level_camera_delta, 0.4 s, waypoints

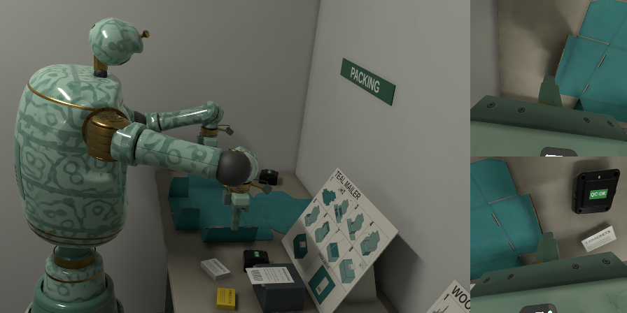R 76 786 1544, -1 100 0, 19 0 -98, 0. L -34 784 2037, -1 100 1, 22 1 -98, 0. Base. Camera 869, 3 34 94, 100 -10 0

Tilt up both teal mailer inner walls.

R513488484501500500500 L507488520499500500500 B500500500
